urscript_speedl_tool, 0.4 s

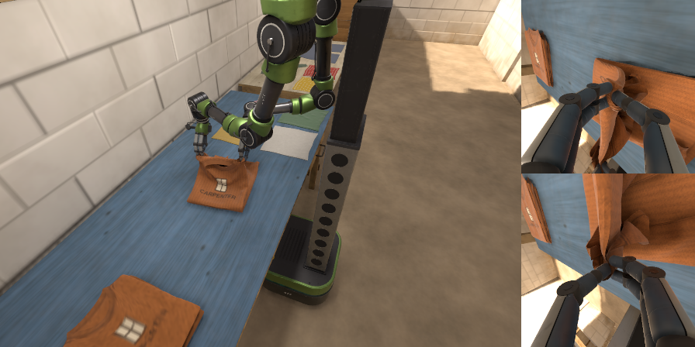R -102 758 958, -15 80 -58, 19 60 78, 0, tips 0 -3 145, 12 10 146, -12 9 146. L -303 758 1008, -14 80 -58, 20 60 77, 0, tips 0 13 145, 12 -2 147, -12 -1 146. Base. Camera 1725, -1 67 75, 100 2 0

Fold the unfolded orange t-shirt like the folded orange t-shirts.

speedl(in_tool([0.003, -0.052, 0.038, 0.00, 0.00, 0.00]), a=5) # right
rq_move(255) # right
set_thumb([0.000, 0.000, 0.000]) # right
set_index([0.000, 0.000, 0.000]) # right
set_middle([0.000, 0.000, 0.000]) # right
speedl(in_tool([0.003, -0.052, 0.038, 0.00, 0.00, 0.00]), a=5) # left
rq_move(255) # left
set_thumb([0.000, 0.000, 0.000]) # left
set_index([0.000, 0.000, 0.000]) # left
set_middle([0.000, 0.000, 0.000]) # left
set_base([0.006, -0.062, 0.003])
